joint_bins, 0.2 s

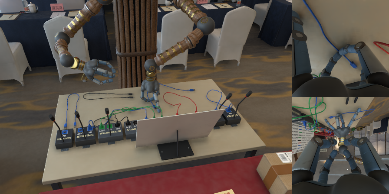R joints 94 50 -97 109 112 -75 -114, 533 -260 224, 9 90 -43, -59 39 70, 37, tips 0 -28 179, 29 0 179, 0 29 179, -29 0 179. L joints 18 79 -123 99 71 -60 13, 551 -10 1, 0 0 -100, -24 97 0, 0, tips 0 8 163, 138 0 164, -1 -8 163, -138 0 164. Torso joints 384. Base. Camera 1774 -275 965, -79 15 -60, 19 98 0

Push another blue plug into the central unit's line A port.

128 128 128 128 128 128 128 49 128 128 128 128 128 128 128 128 128 128 128 128 129 131 130 136 128 124 133 1 128 128 128 125 128 131 128 128 128 132 128 130 128 128 128 128
